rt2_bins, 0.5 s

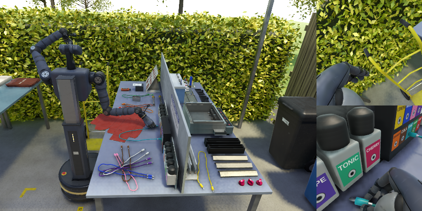R -57 -738 14, 28 -55 -79, -91 -42 -3, 0, tips 15 37 124, 16 59 125, 6 44 67, -10 41 59, -21 40 54. L 530 143 589, 0 0 -100, -100 0 0, 96, tips 15 12 123, 21 -106 124, 4 -106 125, -13 -107 122, -28 -104 102. Base. Camera -1732 -629 1081, 89 -7 -45, -6 -100 4

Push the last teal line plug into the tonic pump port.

0 127 138 154 129 132 82 254 127 116 135 126 139 135 128 128 125 128 129 126 127 129 126 128 128 128 128 128 128 0 128 128 128 128 128 128 128 128 128 128 128 128 128 128 128 128 128 128
